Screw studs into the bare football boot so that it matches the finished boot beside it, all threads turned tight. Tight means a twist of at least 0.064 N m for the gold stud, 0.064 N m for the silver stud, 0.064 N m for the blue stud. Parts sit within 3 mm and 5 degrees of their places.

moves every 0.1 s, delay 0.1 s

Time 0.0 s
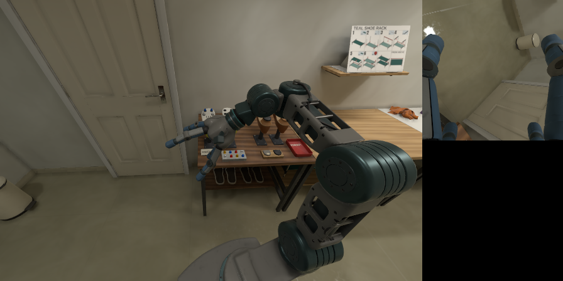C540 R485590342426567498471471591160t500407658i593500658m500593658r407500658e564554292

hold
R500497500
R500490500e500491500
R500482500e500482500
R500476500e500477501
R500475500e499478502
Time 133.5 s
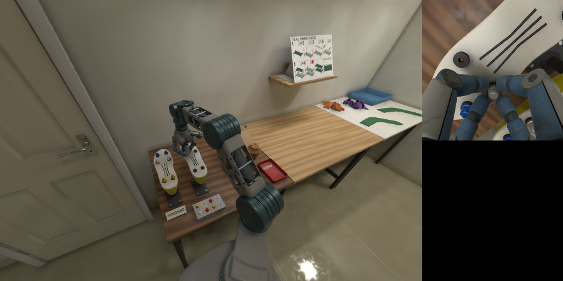C540 R464651405500600500415500447021t500480657i520500657m500520658r480500657e508575349

R500500500500442500500
R500500500500442500500e502505500
R501499500501443500500
R500499500500443500500
R500500500500454500500t500504500i496500500m500495500r505500500
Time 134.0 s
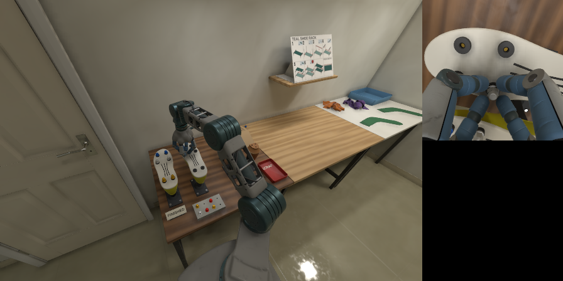C540 R464651405500600500502500400021t500480657i520500657m500520658r480500657e509576349

R500501500500475500500
R500500500500491500500t500504500m500495500r505500500
R500500500500497500500t500505501i496500501r501500500
R500500500500510500500t500505500i496500500m500500499r500500499
R501500500500532500500t500499500i495500500
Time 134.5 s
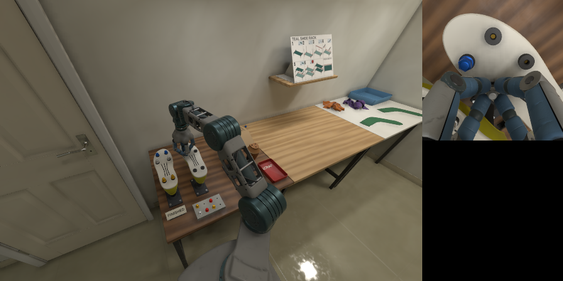C540 R463651405500600500545500411014t500484658i516500657m500517658r483500658e509577350

R500500500500548500500t500506496i492500496m500489495r511500495e501499499
R500500499500554500500t500512493i485500491m500479490r520500490
R500500500500555500500t500517491i479500486m500473485r526500486
R499500500500555500500t500516491
R499499501500555500500e499499500
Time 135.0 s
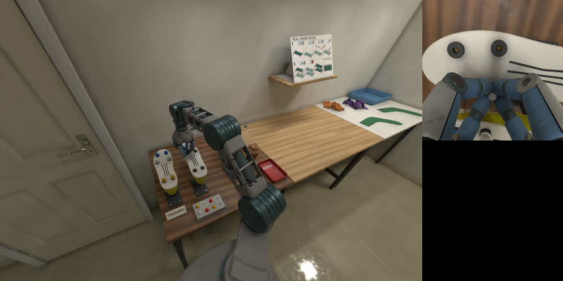C540 R464651405500600500469500405010t500486657i513500657m500516658r484500657e509576349

R499499501500555500500
R499499501500555500500
R499499501500555500500
R499499502500555500500
R500499502500555500500e499500501
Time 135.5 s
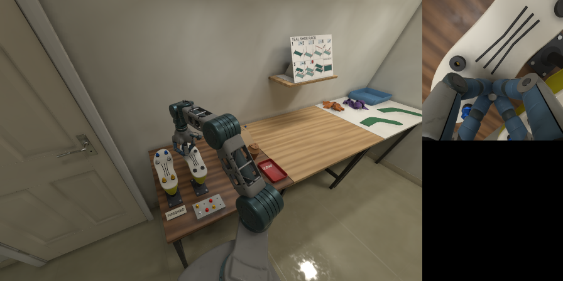C540 R464651405500600500404500474010t500486657i513500657m500516658r485500657e508574349

R500499502500555500500
R500499502500555500500
R500499503500556500500
R500499503500556500500
R501499503500551500500
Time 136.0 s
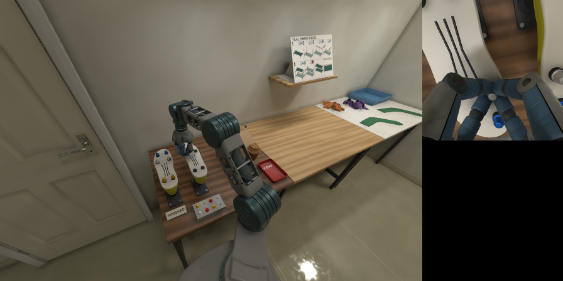C540 R463651404500600500425500566010t500486657i513500657m500516658r485500657e507573349

R501499503501543500500
R502499503501535500500e501501500
R502499502500527500500
R502499502500521501500i480501487m499475485r524501486
R502499502500517500500i480501487m499475485r524501486
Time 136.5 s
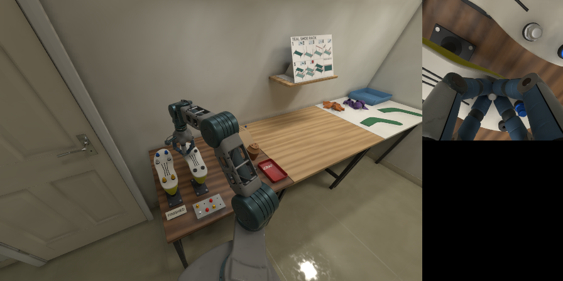C540 R463651404500600500487500599010t500486657i513500657m500516658r485500657e507572349

R502499502500512500500i480501487m499475485r524501486
R502499502500506500500i480501487m499475485r524501486
Ri480501487m498475485
Ri480501487m498475485
Ri480501487m498475485
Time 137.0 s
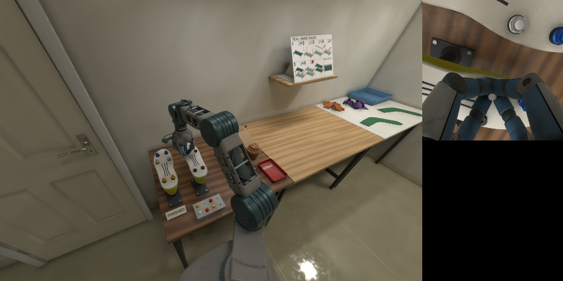C540 R463651404500600500505500600010t500486657i513500657m500516658r485500657e507572349

R503499502500501500500i480501487m498475485
R503499502500507500500i480501487m498475485
R503499502500513500500i480501487m498475485
R503499502500514500500i480501487m498475485r524501486
R503499502500512500500i480501487m498475485
Ri480501487m498475485
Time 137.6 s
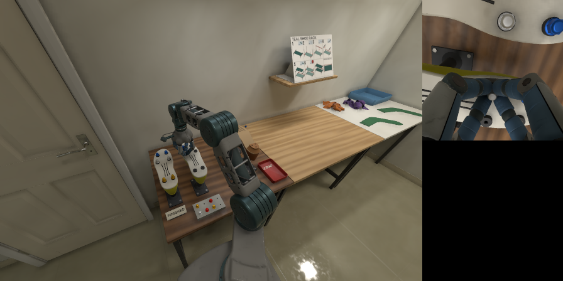C540 R463651405500600500520500598010t500486657i513500656m500516658r485500657e506572349

Ri480501487m498475485
R503499502500501500500i480501487m498475485
Ri480501487m498475485r524501485
Ri480501487m498475485r524501485
R503499502500504500500t499515491i480501487m498475485r524501485
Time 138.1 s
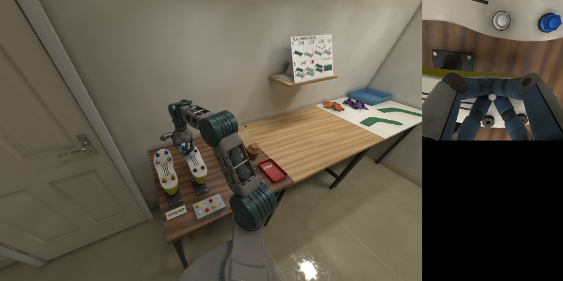C540 R463651405500600500524500597010t500486657i513500656m500516658r485500657e506572349

R503499502500510500500t499515491i480501487m497475485r524501486
R503499502500514500500t499515491i480501487m497475485r524501486
R503499502500513501500t499515492i480501487m497475485r524501486
R503499501500510501500t499515492i480501487m497475485r524501486
Rt499515492i480501488m497475485r524501486
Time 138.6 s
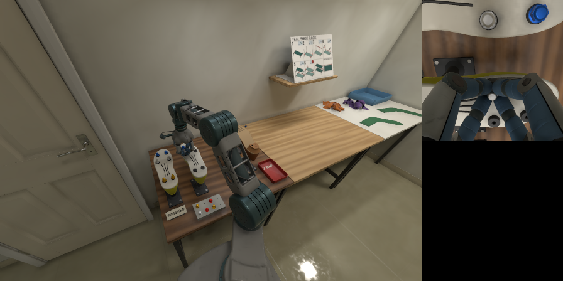C540 R463651405500600500540500591010t500486657i513500656m500516658r485500657e506571349

Rt499515492i480501488m497475485r524501486
Rt499515492i480501488m497475485r524501486
Rt499515492i480501487m497475485r524501486
R503499501500501500500t499515492i480501487m497475485r524501486
R503499501500507500500t499515492i480501487m497475485r524501486
R503499501500513500500t499515492i480501487m497475485r524501486
R503499501500514500500t499515492i480501488m497475485r524501486
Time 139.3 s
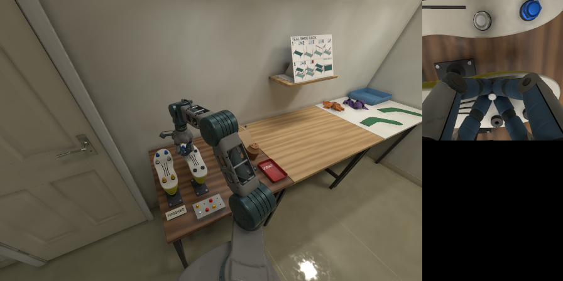C540 R463651405500600500548500588011t500486657i513500656m500516658r485500657e506571348

R503499501500512500500t499515492i480501488m497475485r524501486
R503499501500508500500t499515492i480501488m497475485r524501486
Rt499516492i480501488m497475485r524501486
Rt499516492i480501488m497475485r524501486
Rt499516492i480501488m497475485r524501486
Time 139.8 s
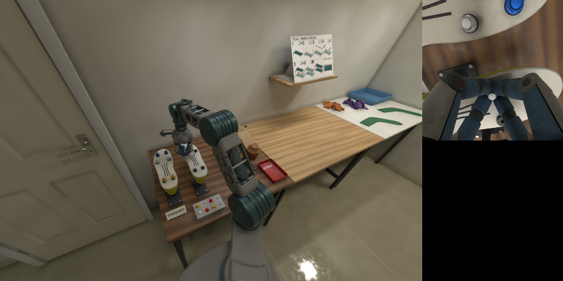C540 R463651405499600500560500580010t500486657i513500656m500516658r485500657e506571348

Rt499516491i480501488m497475485r524501486
R501500500t499516491i480501488m496475485r524501486
Rt499516491i480501488m496475485r524501486
Rt499515491i481501488m496475485r524501486
Rt499515491i481501488m496475485r524501486
R500500500t499515491i481501488m496475485r524501486
Rt499515492i481501488m496475485r524501486
Rt499515492i481501488m496475485r524501486
Rt499515492i481501488m496475485r524501486
R501500500500500500500t499511494i486501492m497482490r518501490
R502499500500499500500t500503499i496500498m499495498r505500498
R503499501500498500500t500499500i501500500m500501500r499500500
Rt500497500i503500500m500503500r497500500
R502497501500499500500t500495499i505500499m500505499r495500499
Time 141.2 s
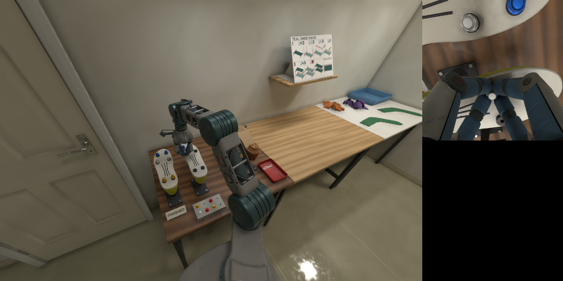C540 R463651405500600500558500581013t500484658i514500657m500517658r484500658e506571348

R501489500500497500500t500493499i508500499m500507499r493500499
R501480498501494500500t500494499i507500500m500505500r495500500
R502474492503491501500t500497500i504500501
R504474486506488502500
R508482479509486503500t500501501
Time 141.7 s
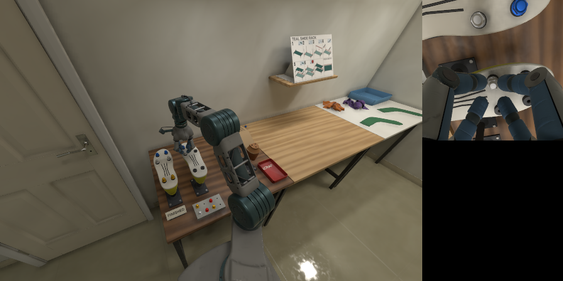C540 R464644404499600502552499586028t500476657i523500657m500523657r477500657e508568345

R510492474511485503500
R510498471512486503500
R510500471513486503500
R510500472513487503500
R510500472514487503500
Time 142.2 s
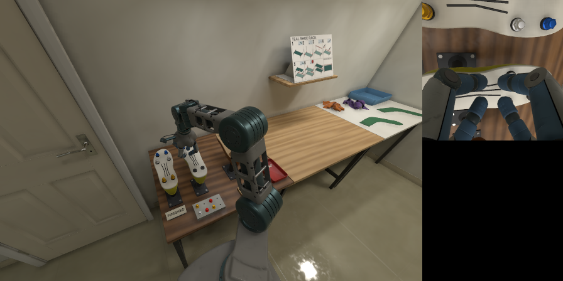C540 R468639391491597521529483594027t500477658i523500657m500523658r477500657e522558327

R509501472514488502500
R510501471514488501500
R511501471513487499500
R511500470513487498500
R511500468513487497500
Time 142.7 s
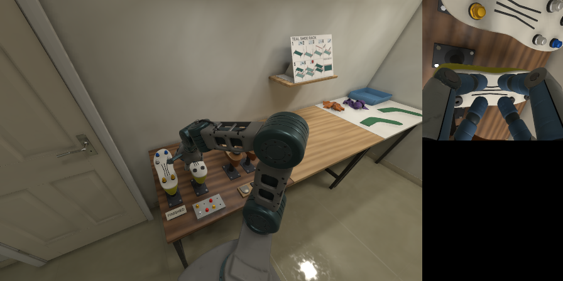C540 R473639377481589542508459591027t500477658i523500657m500523658r477500657e539554312

R511501467511486496500
R512501465508485493500e526501493
R513501464505485491500e522500493
R514500462503485490500e519500494
R512501463502484489500
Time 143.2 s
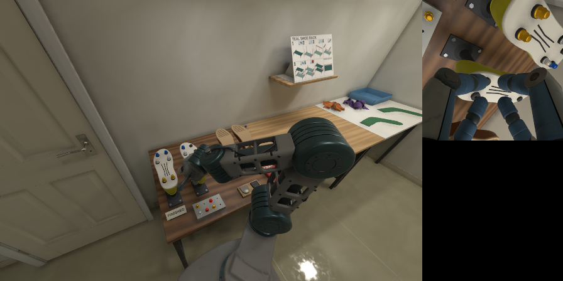C540 R479639360476582552481444581027t500477658i523500657m500523658r477500657e554554306

R510504467499485488500
R508507472496486488500
R506511477494486488500
R505514481493485488500e499499495
R504518486492486489500e494498491
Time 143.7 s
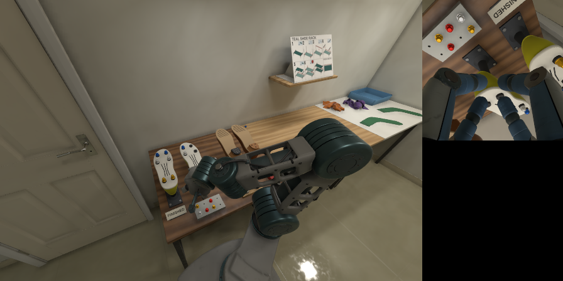C540 R485642344480587544450452572027t500477658i523500657m500523658r477500657e560554307

R504521490491486490500
R502524494490487490500
R500526497489487491500
R499527499488487491500
R499528501488487492500
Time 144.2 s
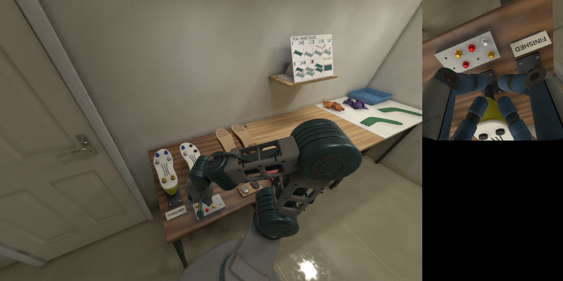C540 R487653339488596525426474562027t500477658i523500657m500523658r477500657e553554305

R499530502489487493500
R499530502489486494500
R500530501490486494500
R500529501492487496500e472510517
R500523500496490498500
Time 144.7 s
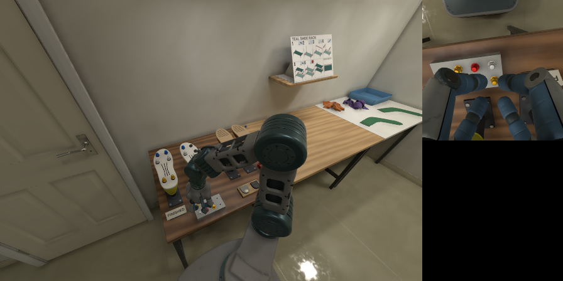C540 R486669339498600504411496545027t500477658i523500657m500523658r477500657e535555313

R501515499499493499500
R500507500
R500502501500499500500
hold
hold
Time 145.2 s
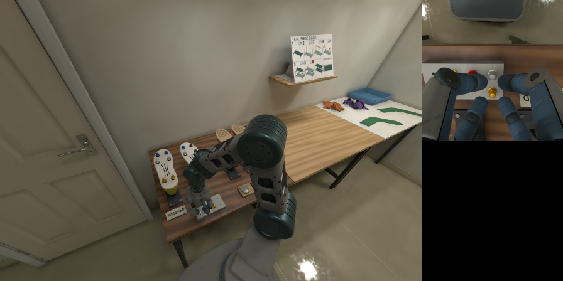C540 R487676339500600500406500534027t500477658i523500657m500523658r477500657e530558316

R500501500
R500508500
R500515500
R500522500
R500524500
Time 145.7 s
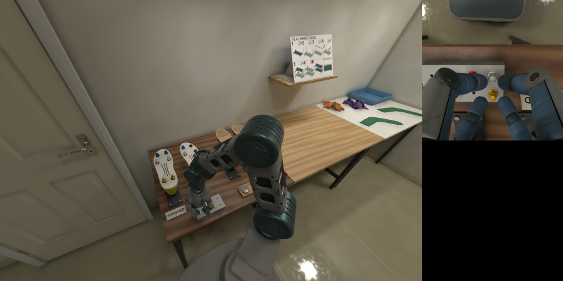C540 R487679339500600500406500535027t500477658i523500657m500523658r477500657e527559318

R500522500
R500518500
R500513500
R500509500
hold
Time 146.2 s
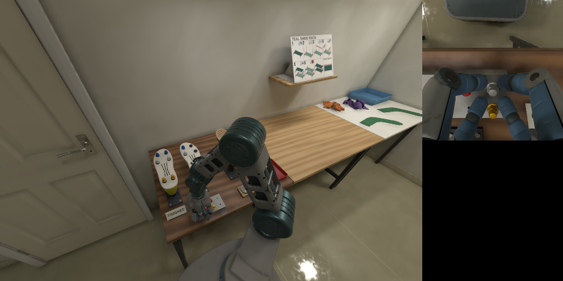C540 R487690339500600500406500535027t500477658i523500657m500523658r477500657e519563322

hold
Rt500506500i495500500m500494500r506500500
Rt500504499i497500499m500497499r503500499
Rt500505498i492500497m500492497r508500497
Rt500508496i486500494m500487494r513500494
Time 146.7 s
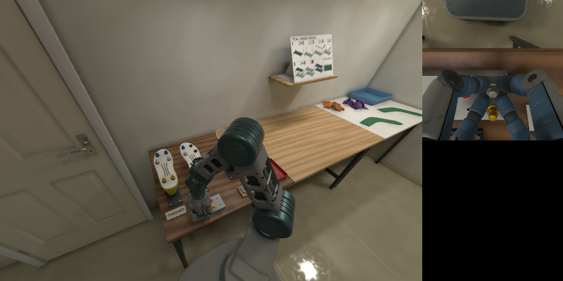C540 R486690339500600500406500535019t500481657i520500657m500520657r481500657e519563322

Rt500509496i486500493m500486493r514500493
R500497500t500507497i489500495m500489495r511500495
R500494500
R501494500
hold
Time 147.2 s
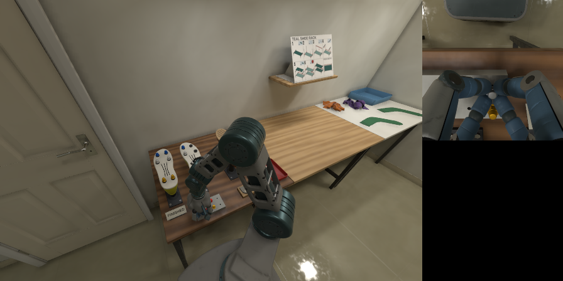C540 R487689339500600500406500535011t500485655i515500655m500515655r485500655e519563322

R500500500
hold
hold
R500491500
R500480500501499501500
R500468499504495502500
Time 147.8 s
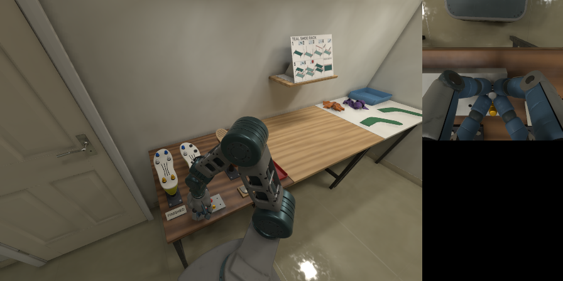C540 R487687339500600500406500535011t500484655i515500655m500515655r485500655e521562321

R501462499508490503500
R501460499512488504500e541488470
R501461499514488504500e542491471
R501462497515489504500
R500464498515489504500
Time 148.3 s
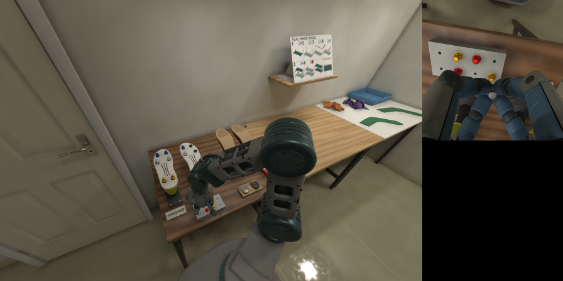C540 R487667339492598518402489516011t500484655i515500655m500515655r485500655e539555309

R500465499516490504500
R501465499516490503500
R500465501516490502500
R499465505516489500500
R498469514515488498500
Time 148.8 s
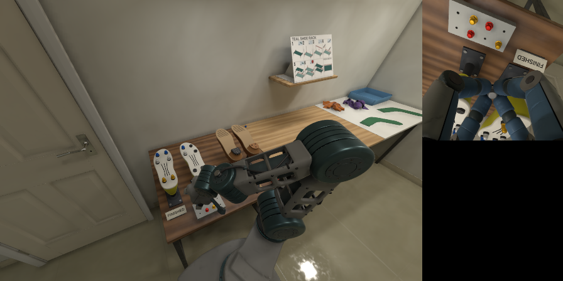C540 R487648339480589542402481493011t500484655i515500655m500515655r485500655e558554304

R497475525513487496500e507501499
R495485539510486494500e497499490
R494493549506486492500e487498490
R493499555503486491500e478498497
R492501555500486490500
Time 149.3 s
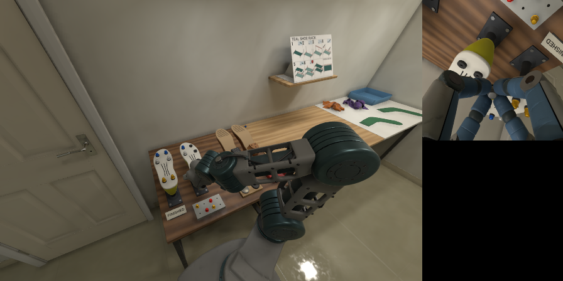C540 R484639357477583551406494467011t500484655i515500655m500515655r485500655e560554303

R493501550495487489500
R494500545491488489500
R494501542489489490500
R495501540488490490500
R495500538488490490500
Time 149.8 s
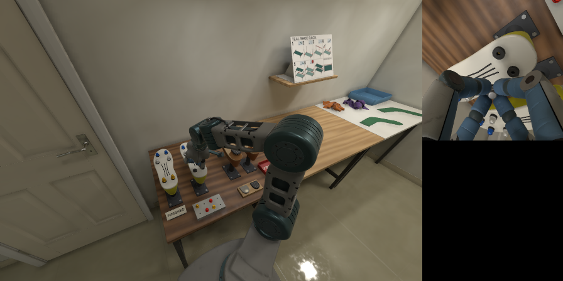C540 R481639381484593534416505447011t500484655i515500655m500515655r485500655e543554311

R495500537488490491500
R495501538488489492500
R495501539487489492500
R494501540488489493500
R494501538490489494500
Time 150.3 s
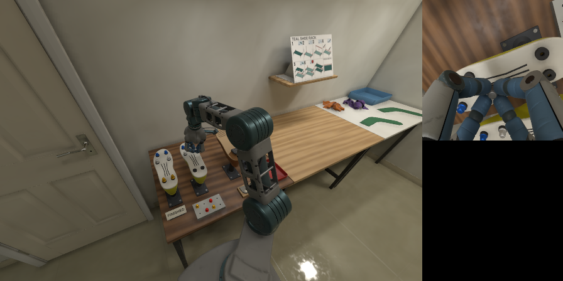C540 R479640400495599509429503430011t500484655i515500655m500515655r485500655e525561333

R496501530494491496500
R497501521497494498500
R499500511
R500500504500499500500
hold
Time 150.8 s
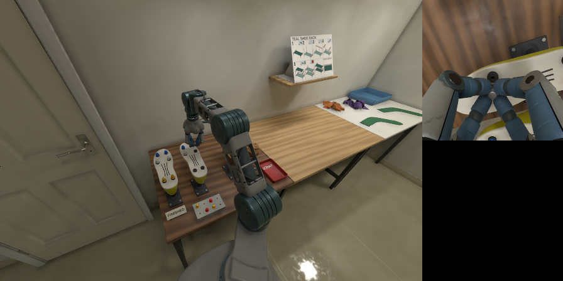C540 R478640411500600500438500422011t500484655i515500655m500515655r485500655e515570349

hold
hold
R499507500
R499514500
R499519500
R500518500
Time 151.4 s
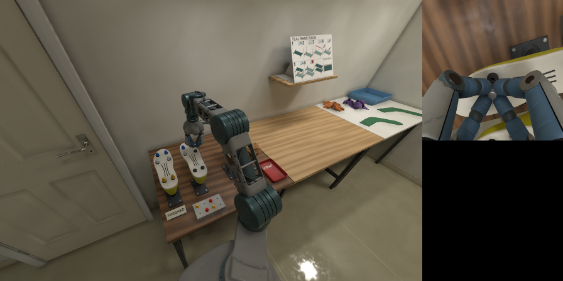C540 R477643411500600500438500422011t500484655i515500655m500515655r485500655e515571350

R500514499
R500509500
R500506500
R500505500500504500500
R500503500500522500500e501503501
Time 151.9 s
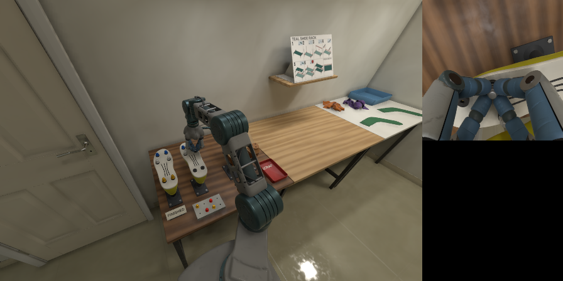C540 R477650411500600500438500422011t500485655i515500655m500515655r485500655e514572350

R500502501500542500500
R500502501500553500500
R500502500500555500500
R500501500500556500500
R500501500499556500500
